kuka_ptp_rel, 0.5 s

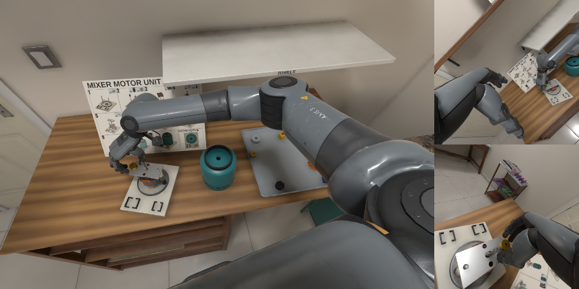R joints 70 25 -79 82 97 -47 -37, 525 127 1027, 0 0 -100, -13 99 0, 35, tips 17 21 123, 26 72 124, 6 72 124, -13 40 66. L joints 16 88 43 124 110 -103 25, 389 328 1487, 0 1 -100, -94 35 0, 96, tips 17 13 122, 29 -106 123, 6 -107 125, -18 -107 121. Torso joints 844. Base. Head -20 54. Camera 119 -25 1590, 56 -20 -80, -34 -94 0

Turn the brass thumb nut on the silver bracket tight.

R: PTP_REL {A1 1.22, A2 -11.42, A3 7.40, A4 -20.41, A5 11.35, A6 -21.29, A7 -35.74}
R: GRIP(27.8)
R: SET_thumb({thumb_x -0.4, thumb_y 4.9, thumb_z 0.0})
R: SET_index({index_x -0.1, index_y -5.6, index_z 0.1})
R: SET_middle({middle_x 0.0, middle_y -3.5, middle_z 0.4})
L: PTP_REL {A1 -0.05, A2 -0.14, A3 0.10, A4 -0.02, A5 -0.06, A6 -0.11, A7 -0.08}
